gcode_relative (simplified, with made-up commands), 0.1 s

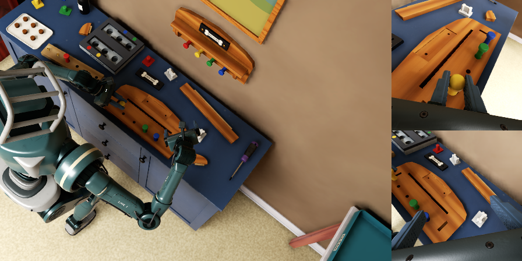R 438 -364 226, 59 49 -64, 78 -55 29, 110. L 405 -77 91, 34 -72 -60, -90 -43 0, 24. Base. Camera -142 -619 1671, 39 13 -91, 62 -77 16

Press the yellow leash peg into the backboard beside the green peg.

T2 G91 G1 X-1.5 Y-17.7 Z-2.5 A-0.1 B-0.1 C-0.8 S0.0
